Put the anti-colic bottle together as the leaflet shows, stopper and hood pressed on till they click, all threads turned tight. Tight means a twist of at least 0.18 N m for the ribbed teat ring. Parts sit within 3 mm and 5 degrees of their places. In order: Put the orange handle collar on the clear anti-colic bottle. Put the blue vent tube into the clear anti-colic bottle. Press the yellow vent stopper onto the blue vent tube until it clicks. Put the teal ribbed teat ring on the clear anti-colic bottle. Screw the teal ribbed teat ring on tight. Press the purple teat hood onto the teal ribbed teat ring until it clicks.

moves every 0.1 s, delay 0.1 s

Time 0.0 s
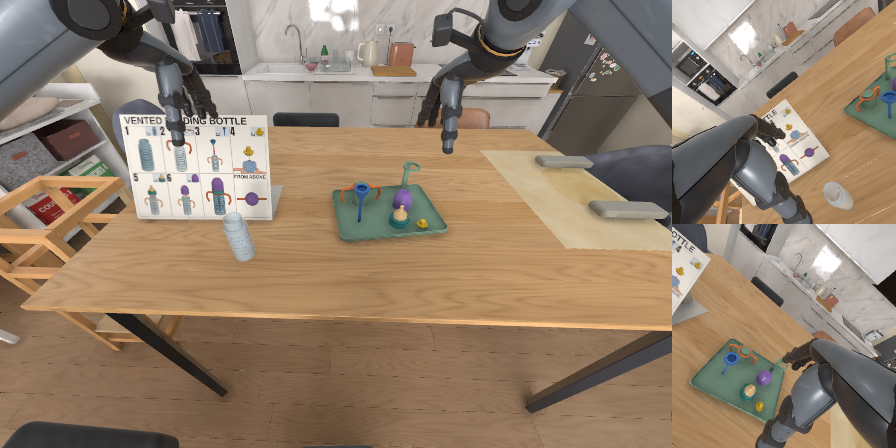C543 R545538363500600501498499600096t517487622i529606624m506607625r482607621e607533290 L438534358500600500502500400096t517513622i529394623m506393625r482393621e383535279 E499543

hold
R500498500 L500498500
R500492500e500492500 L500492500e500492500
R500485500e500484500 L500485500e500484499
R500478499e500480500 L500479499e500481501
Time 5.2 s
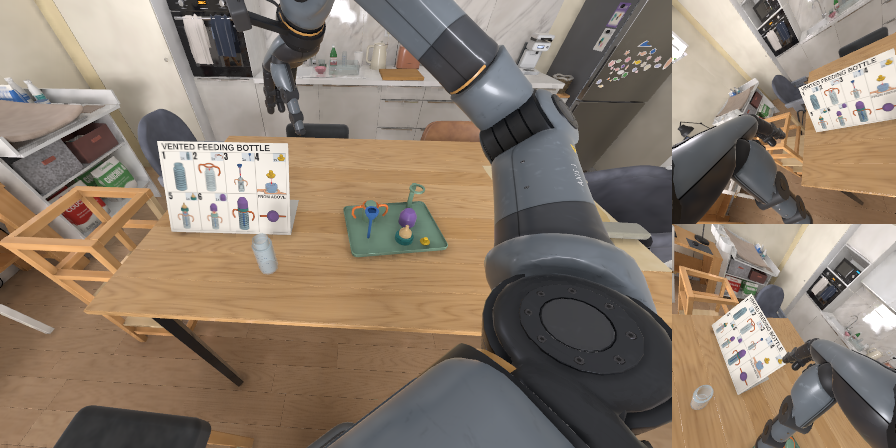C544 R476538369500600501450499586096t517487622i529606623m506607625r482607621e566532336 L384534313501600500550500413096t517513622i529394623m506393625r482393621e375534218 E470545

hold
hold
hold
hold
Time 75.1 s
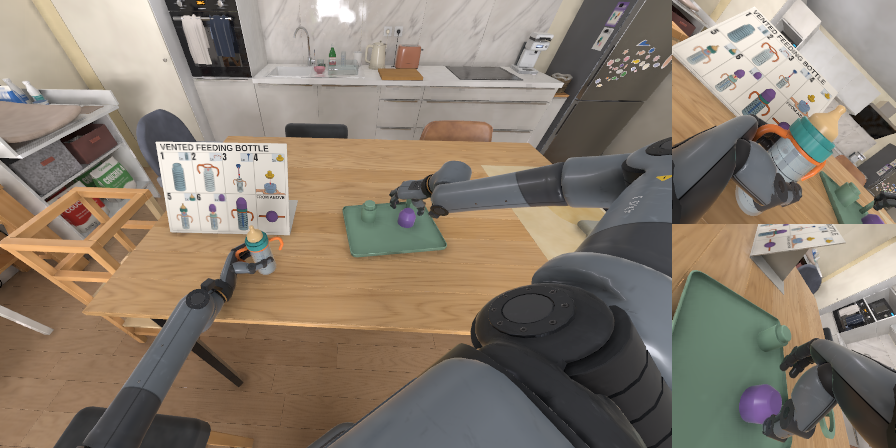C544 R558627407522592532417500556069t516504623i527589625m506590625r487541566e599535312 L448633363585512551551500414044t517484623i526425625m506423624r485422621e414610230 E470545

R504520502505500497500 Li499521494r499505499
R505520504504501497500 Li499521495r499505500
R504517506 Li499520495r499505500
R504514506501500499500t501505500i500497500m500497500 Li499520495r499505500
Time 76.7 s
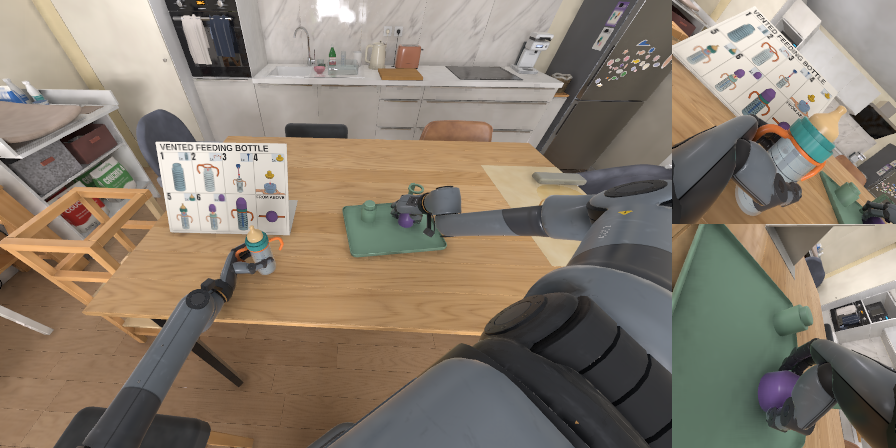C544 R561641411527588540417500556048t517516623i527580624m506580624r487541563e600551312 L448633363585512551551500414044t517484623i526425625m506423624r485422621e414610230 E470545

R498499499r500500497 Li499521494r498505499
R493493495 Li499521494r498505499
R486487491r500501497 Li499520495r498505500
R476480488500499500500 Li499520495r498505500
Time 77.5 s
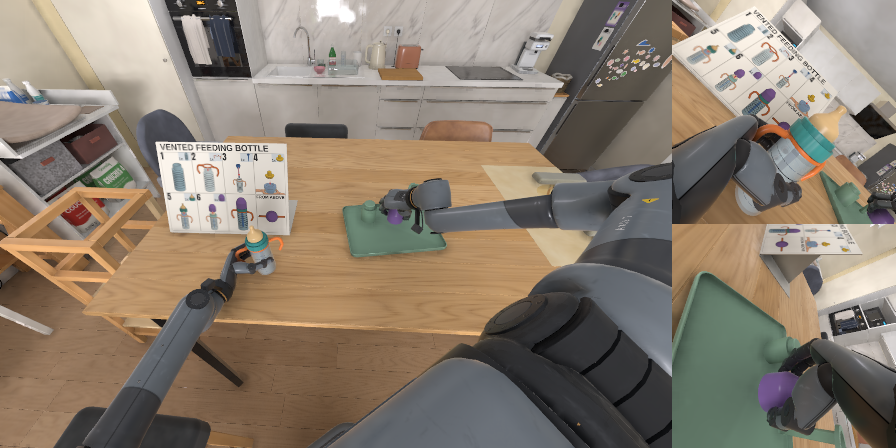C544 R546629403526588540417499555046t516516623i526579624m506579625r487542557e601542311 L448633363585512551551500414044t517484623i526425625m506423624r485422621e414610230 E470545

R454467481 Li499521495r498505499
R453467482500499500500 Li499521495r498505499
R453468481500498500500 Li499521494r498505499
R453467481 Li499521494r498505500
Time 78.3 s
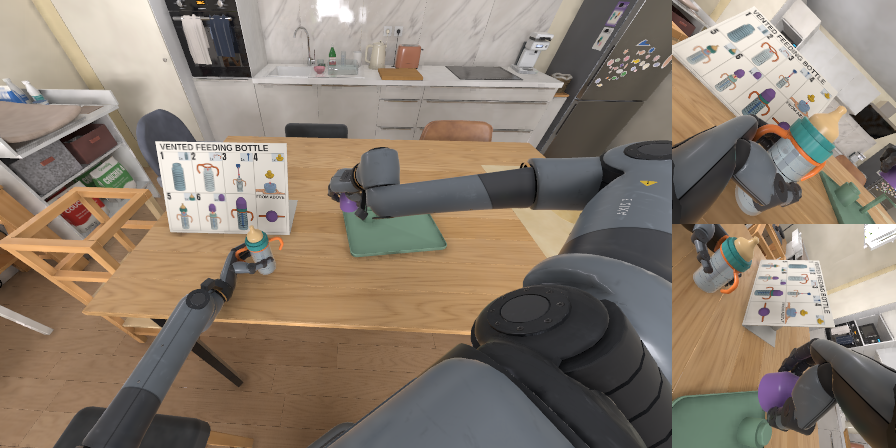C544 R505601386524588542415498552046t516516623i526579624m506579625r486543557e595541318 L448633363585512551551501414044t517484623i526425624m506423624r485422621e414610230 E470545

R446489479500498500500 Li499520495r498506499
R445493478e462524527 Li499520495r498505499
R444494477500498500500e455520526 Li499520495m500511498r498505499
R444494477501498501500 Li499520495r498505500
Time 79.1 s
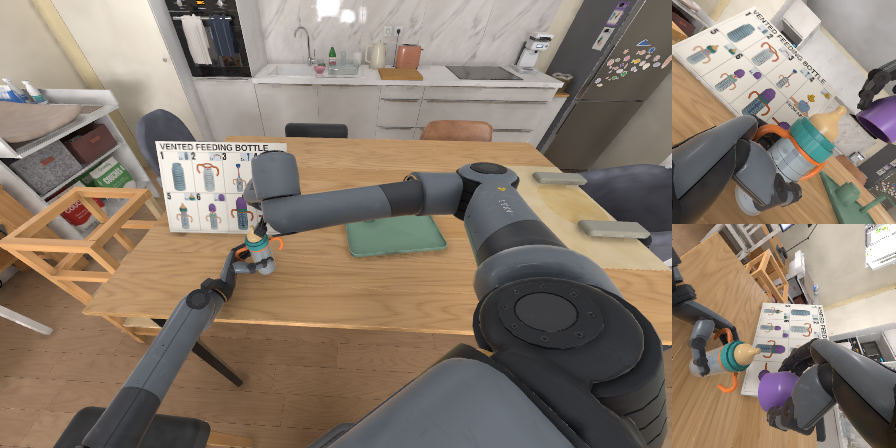C544 R457593366521587544412498548046t517516623i526579624m506579625r486543557e558560338 L448633363585512551551501414044t517484623i526425625m506423624r485422621e414610230 E470545

R474519489e476509501 Li499521494r498506499
R487522495 Li499521494r498505499
R496520498 Li499521494r498505499
R500513500 Li499521494r498505499
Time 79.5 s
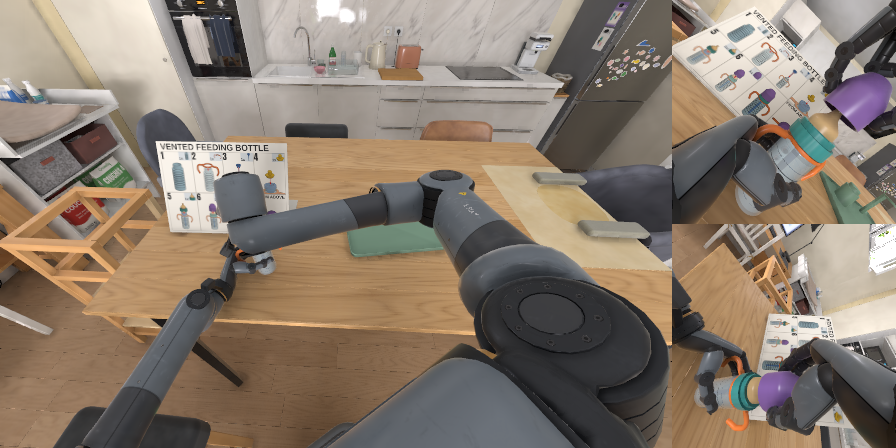C544 R445601361521587544412498547047t517516623i527579624m506579625r486543557e546564339 L448633363585512551551501414044t517484623i526425624m506423625r485422621e414610230 E470545

Li499520494r498505500
Li499520494r498505500
Li499520495r498505500
Li499521495r498506499
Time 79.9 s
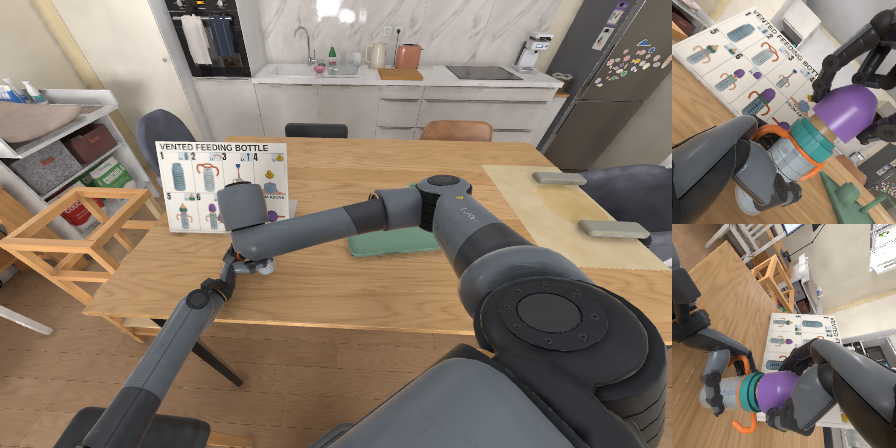C544 R445604361521587544411498546049t517514623i527580625m506579625r486543557e546566338 L448633363585512551551500414044t517484623i526425624m506423625r485422621e414610230 E470545

R500500500 Li499521495r498506499
Li499521495r498506499
Li499521495r498505499
Li499521495r498505500
R499501501499500500500 Li499521495r498505500
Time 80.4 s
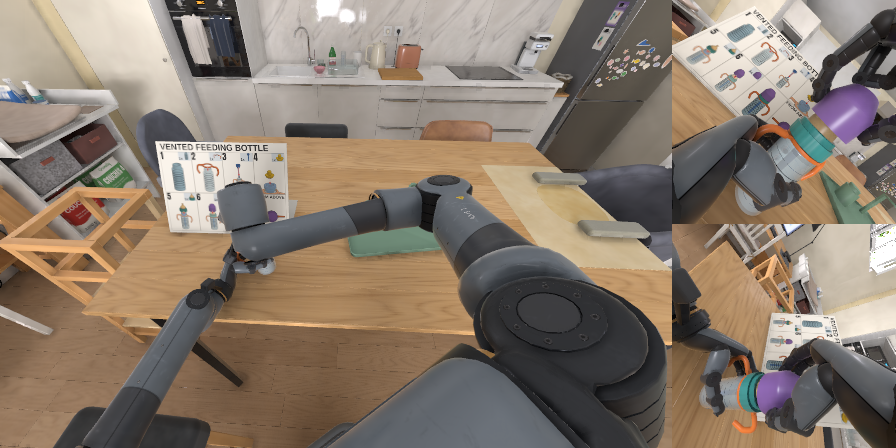C544 R445604361521588544411498546051t517513623i527581625m506580625r486543557e546566338 L448633363585512551551501414044t517484623i526425624m506423625r485422621e414610230 E470545

R498502501497500500500 Li499521495m500512497r498505500
R499503501496500500500 Li499521495r498506499
R499503501497500501500 Li499521495r498506499
R499504501498500501500 Li499521494r498506499
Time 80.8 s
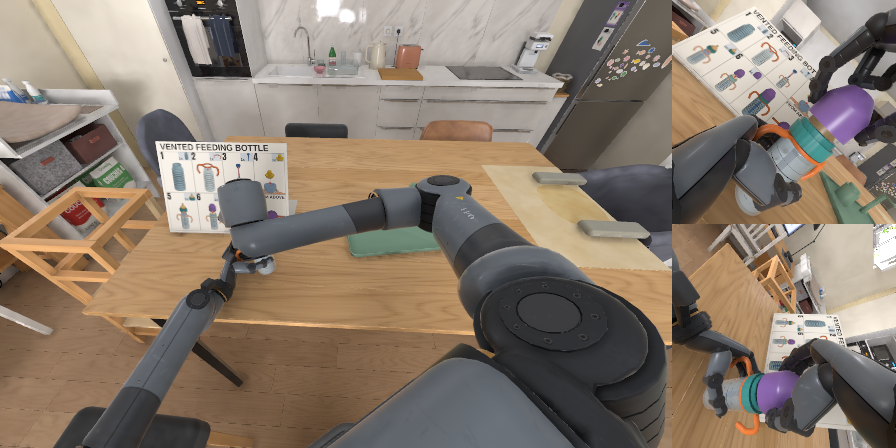C544 R444605361520589540411499546051t517513623i527581625m506580625r486543557e546566338 L448633363585512551551500414044t517484623i526425624m506423625r485422621e414610230 E470545

R499504501498500500500t502531494i499485498 Li499521494r498505499
R500505500 Li499521495r498505499
R500505500 Li500520495r498505500
R500505500 Li500520495r498505500
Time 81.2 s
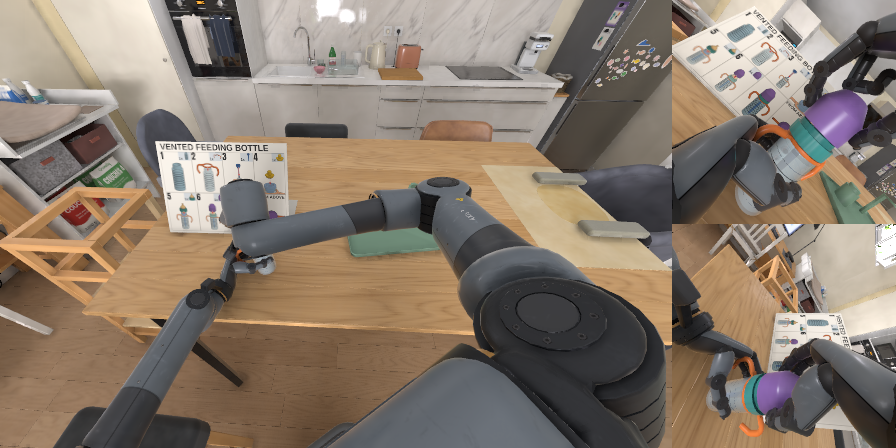C544 R444607361520590538411500546051t517513623i527580625m506580625r486543557e546567338 L448633363585512551551501414044t517484623i526425624m506423625r485422621e414610230 E470545

R500504501 Li500521495r498505500
R500504501 Li500521495r498506499
R500505500 Li500521495r498506499
R500505500 Li500521494r498506499
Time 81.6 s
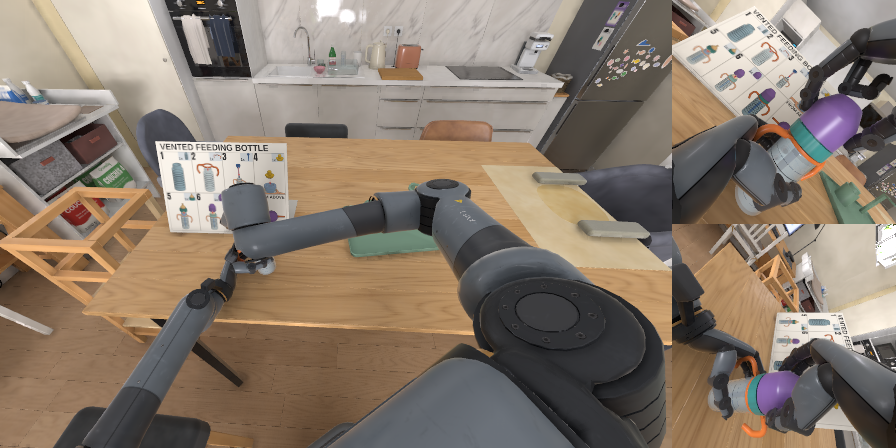C544 R444608361520590538411500546051t516513624i527580625m506580625r486543557e546568338 L448633363585512551551500414044t517484623i526425624m506423625r485422621e414610230 E470545

R500500500 L500500500500500500500i500521494r498505499
Li500521495r498505499
Li500520495r498505500
Li500520495r498505500
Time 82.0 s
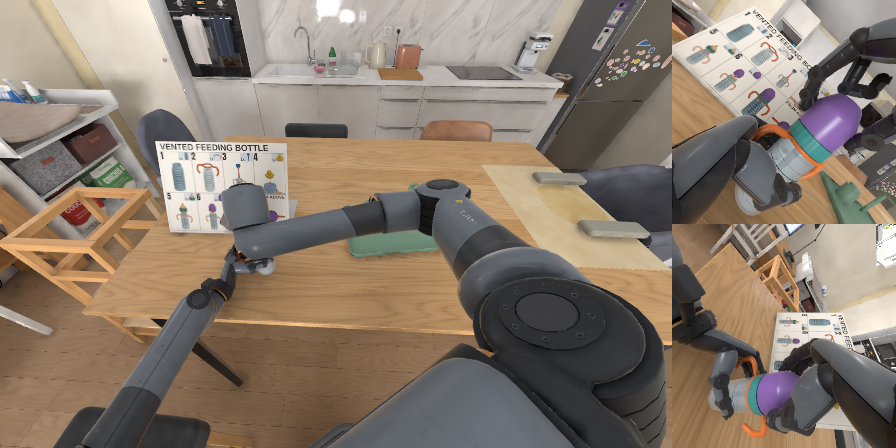C544 R444608361520590538411500546051t516513624i527580625m506580625r486543557e546568338 L448633363585513551551501414044t517484623i526425624m506423625r485422621e414610230 E470545

Li500521495r498505500
Li500521495r498505499
Li500521495r498506499
R499502501 Li500521495r498505499
R499503501 Li500521495r498505500
R500505500 Li500521495r498505500
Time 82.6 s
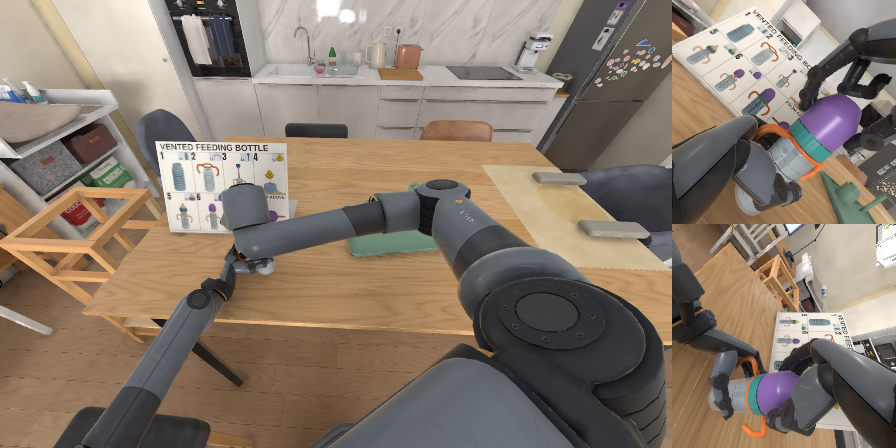C544 R444609361520590538411500547051t516513624i527580625m506580625r486543557e546568338 L448633363585513551551501414044t517484623i526425624m506423625r485422621e414610230 E470545

R500507500 Li500521495r498505500
R500509500 Li500521495r498506499
R500511501 Li500521495r498506499
R500512501 Lt504464490i500521495r498506499
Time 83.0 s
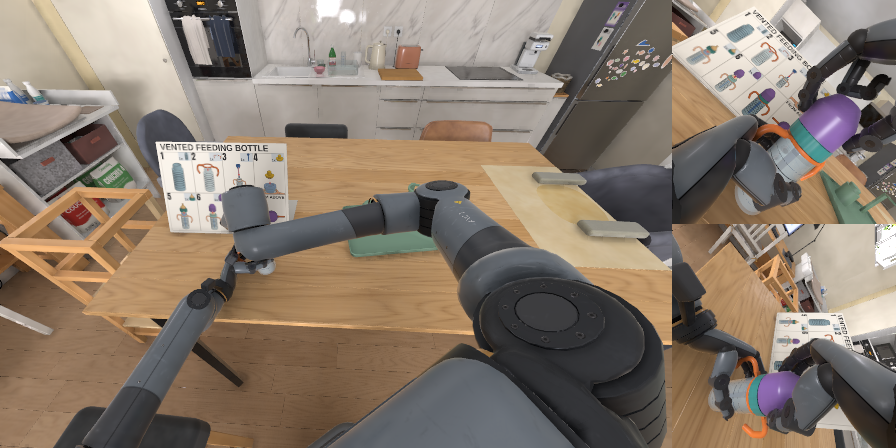C544 R444609361520590539412499547051t515513623i527580625m506580625r486543557e546568338 L448633363585513551551501414044t517484623i526425624m506423625r485421621e413610230 E470545

R500512501t506532493i499486498 Li499521495r498506499
Rt504532493m500485496 Li499521495r498506500
Li499521495r498505500
Li499521495r498506499
Li499521495r498506499
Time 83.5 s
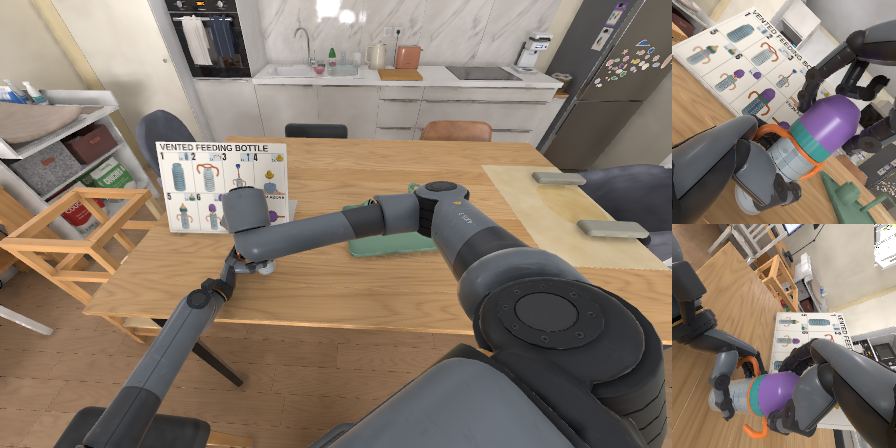C544 R444609361520590539412499547051t514512623i526579624m506579625r486543557e546569338 L448633363585513551551501414044t517484623i526425625m506423625r485421621e413610230 E470545

Li499521495m500513497r498506499
Li499521495r498505500
Li499521495r498505500
R500509501 Li499521495r498506499
R500506501 Li499521495r498506499
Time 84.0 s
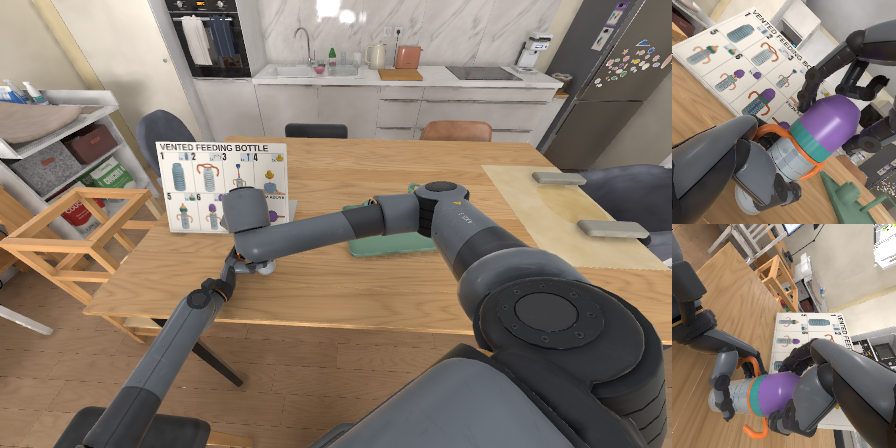C544 R444609361520590539412499547051t513512623i526579624m506579624r486543557e546569338 L448633363585513551551501414044t517484623i526425625m506423625r485421621e413610230 E470545

R500503502 Li499521495r498506499
R500500501 Li500521495r498505500
R500498501 Li500521495r498505500
R500496501 Li500521495r498505500
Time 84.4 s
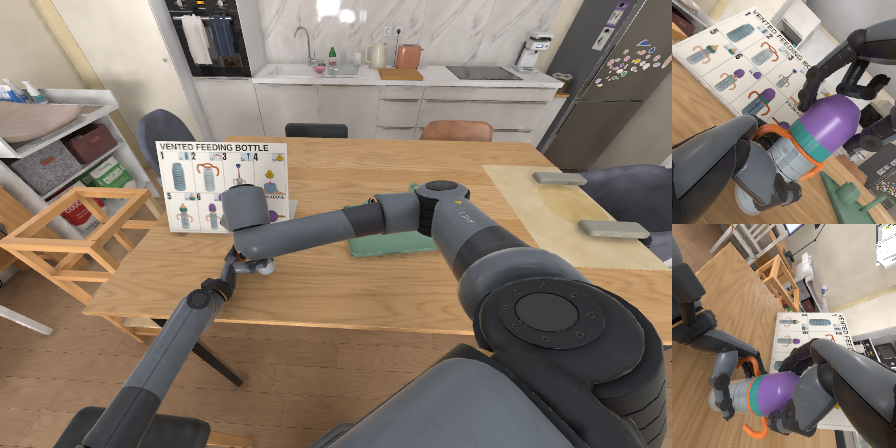C544 R444609361520590538412500547051t514512623i527579624m506580625r486543557e546568338 L448633363585513551551501414044t517484623i526425625m506423625r485421621e414610230 E470545

R500495500 Li500521495r498506499
R500496500 Li500521495r498506499
Li500521495r498506499
Li500521495r498505499
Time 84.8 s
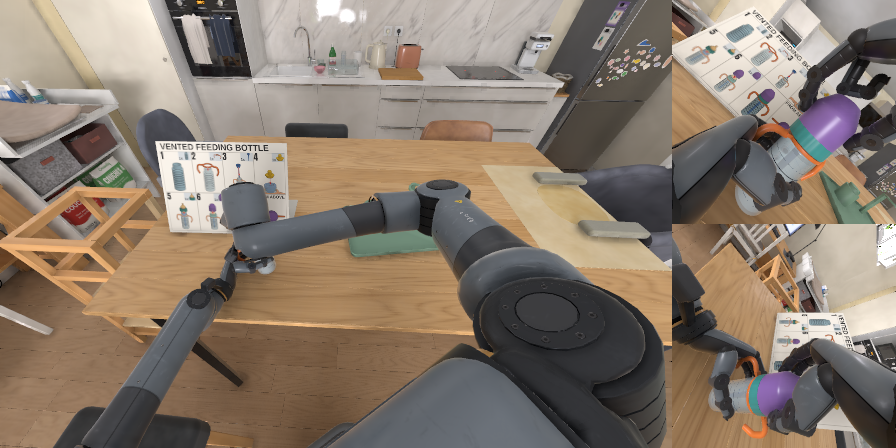C544 R444608361520590538411500546051t514512623i527580625m506580625r486543557e546568337 L448632363585513551551501414044t518484623i526425625m506423625r485422621e414610229 E470545

Li500521495r498505500
Li500521495r498505500
Rt503531494i499485498 Li500521495r498505500
Li500521495r498505499
Rt502525496i499488499m500487497 Li500521495r498506499
R500500499t501510499i500495499m500495499 Lt502464490i500521495r498505499
R500502499t500499500i500501500m500501500 Lt501470493i499517496m500510498r499504500
Rt500499500i500501500 Lt500488498i500507499m500504499r499502500
L501500500t501500500i500499500m500499500r500499500
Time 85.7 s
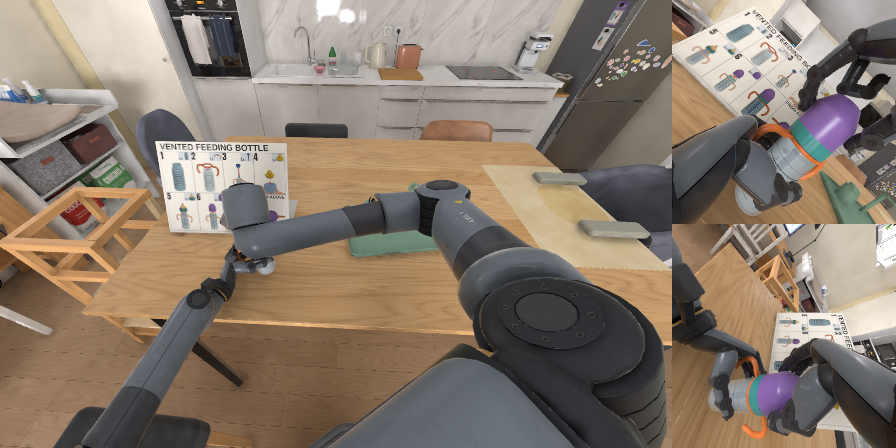C544 R444609361520590538411500546053t514511623i527581625m506581625r486543557e546568337 L448633363585513551551501414044t518484623i526425625m506423625r485422621e414610229 E470545

R500495499t500499500i500501500m500501500 L501500501t500501500i500499500r500499500
R499489498t500497500i500504500m500504500 Lt500501500i500498500m500498500r500498500
R499484497t502491500i501510500m500511500r500499504 Lt500501500i500498500m500498500r500498500
R499482496t502490500i501510500m500511500r500499505 Lt500504500i500495500m500495500r500495500
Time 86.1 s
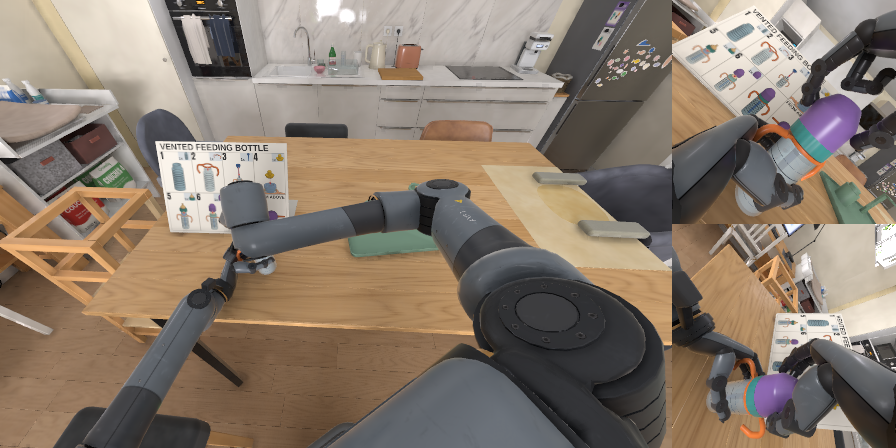C544 R444606361520590538411500546058t514508623i527583625m506583625r486543557e546567338 L448633363585513551551500414049t518487623i526422625m506421625r484421621e414610230 E470545

R500478498t502494500m500506500r500499505 Lt500509500i501490500m500491500r499490500
R503476501i500502500r500499505 L499500499t499511500i501487500m500487500r499487500
R506474506t501501500r500499505e505486503 L496499497t499508500i501491500m500492500r499492500
R510472510e508483503 L492499495r500498500
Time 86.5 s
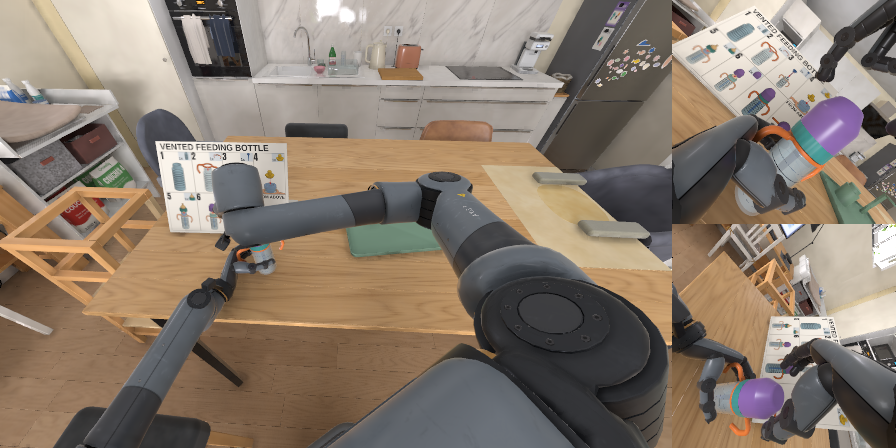C544 R444597360520590538411500546076t516500623i528592625m506593625r487541563e546564339 L448633363585512551551500414067t518495624i527412625m506412625r484410621e414610230 E470545

R513471512 L487498492t500501500
R513472513 L484498489
R511476512 L479496487
R510481510 L475494485
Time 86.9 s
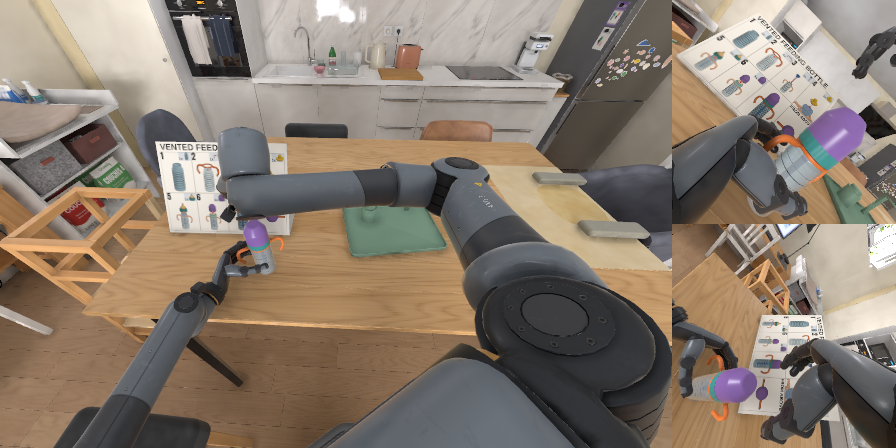C544 R449585365520590538411500546076t517501623i528592625m506593625r487540567e550557340 L443632360585513551551500414075t517499623i528408625m506408625r483408621e412610226 E470545

R506489506 L472493483
L471492482
L474492484
L479494487
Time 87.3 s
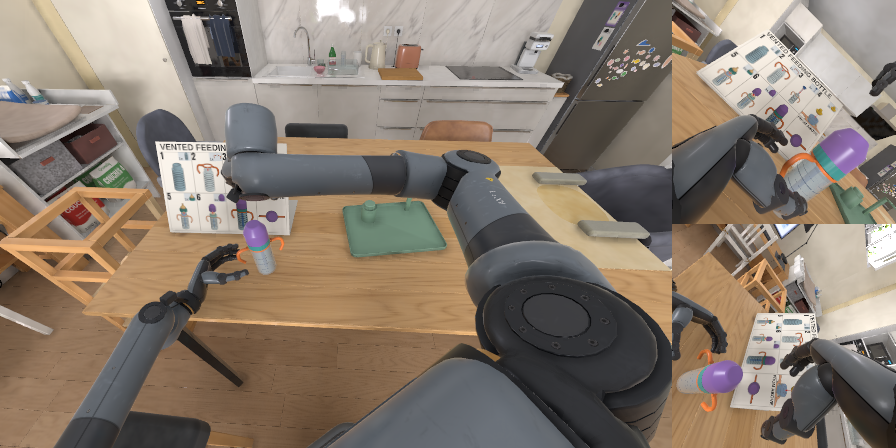C544 R452579368520590538411500546076t517501623i528592625m506593625r487540567e552555340 L431630352585513551551500414074t517499624i528408625m506408625r483408621e409610218 E470545

L488496493
L496499498
hold
hold
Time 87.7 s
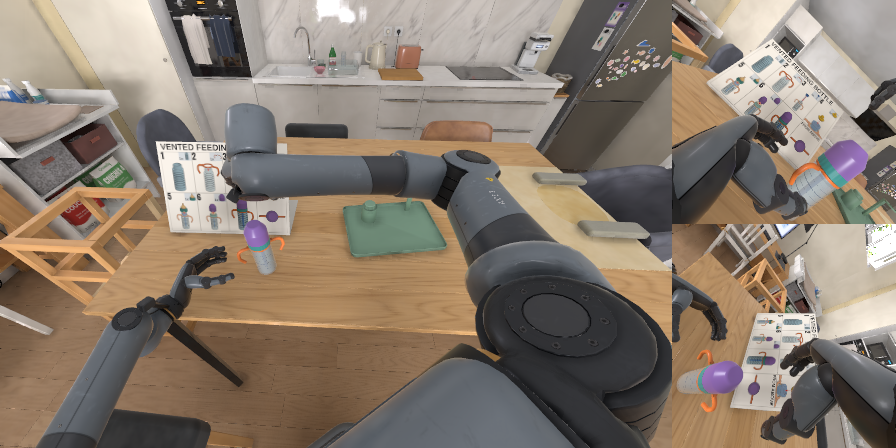C544 R452579368520590538411500546076t517501623i528592625m506593625r487540567e552555340 L425628349585512551551500414074t517499624i528408625m506408625r483408621e408609215 E470545

hold
hold
hold
hold
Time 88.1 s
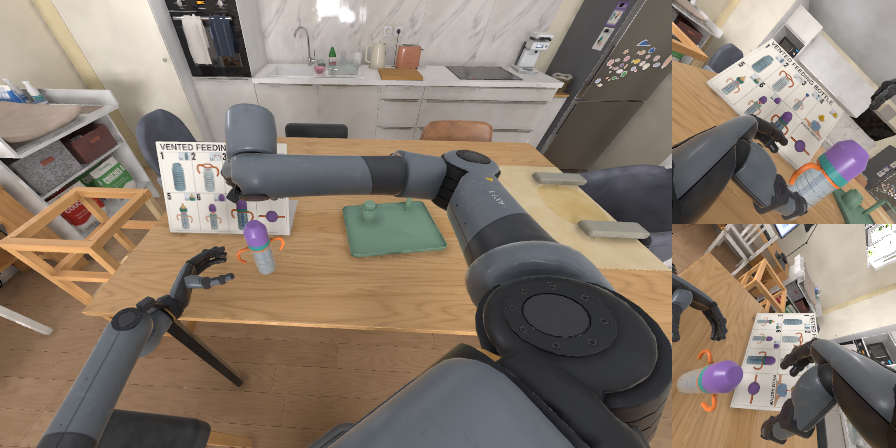C544 R452579368520590538411500546076t517501623i528592625m506593625r487540567e552555340 L425628349585512551551500414074t517499624i528408625m506408625r483408621e408609215 E470545

hold
hold
hold
hold
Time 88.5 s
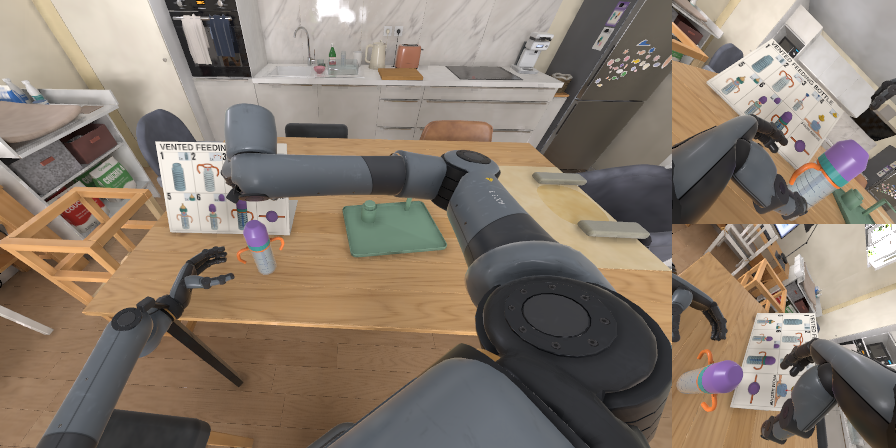C544 R452579368520590538411500546076t517501623i528592625m506593625r487540567e552555340 L425628349585512551551500414074t517499624i528408625m506408625r483408621e408609215 E470545

done
